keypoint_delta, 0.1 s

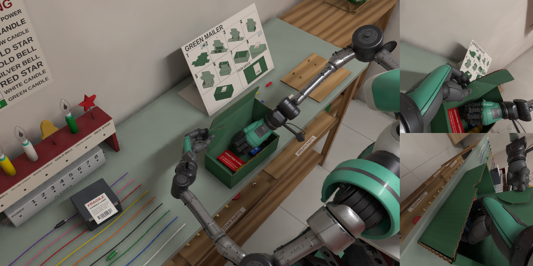R 174 1118 878, -26 91 34, -74 4 -67, 49, tips 15 14 124, 21 78 125, 4 78 125, -13 78 122, -27 88 110. L 33 974 809, 79 15 59, 60 4 -80, 0, tips 16 -42 124, 22 -57 125, 5 -56 122, -11 -56 120, -27 -57 109. Base. Camera 1142, 0 76 64, 100 0 0

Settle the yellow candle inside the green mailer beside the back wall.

R500500500494501495505500506t500504500i500495500m500495500r500495500l500503499 L500501500500501500500501500t502471485i498516493m500507497r500502499l500499500
